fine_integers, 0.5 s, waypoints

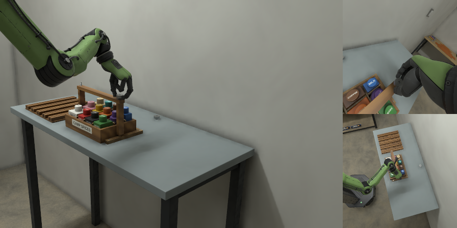R 461 -445 182, 9 9 -99, -13 -99 -10, 24, tips 14 26 125, 24 64 125, 6 64 125, -10 42 57. Base. Camera -808 -908 557, 93 19 -32, 21 -98 4
46130,-44503,18179,-30372,2077,-1331,2372,1444,2567,12458,2371,6444,12510,621,6433,12453,-988,4228,5670,0,0,0

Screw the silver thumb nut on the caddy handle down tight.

46352,-44275,18141,-30325,-10607,1660,2566,1528,2921,12453,2373,6469,12512,625,6545,12554,-988,4030,6577,-7,0,-3
